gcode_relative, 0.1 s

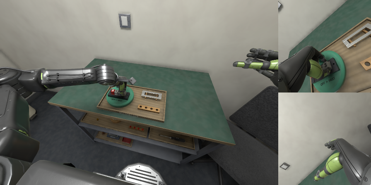R 458 -259 356, 67 72 -18, 73 -68 3, 96, tips 15 -12 123, 21 106 124, 4 106 125, -13 107 122, -28 104 102. L 484 188 79, -1 0 -100, -100 1 1, 9, tips 16 -29 124, 17 -62 125, 7 -45 62, -10 -42 56, -22 -42 51. Base. Camera 100 15 515, 67 14 -73, 20 -98 0

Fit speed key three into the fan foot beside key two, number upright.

T2 G91 G1 X0.1 Y-0.3 Z-2.1 A0.0 B0.0 C0.0 S0.0
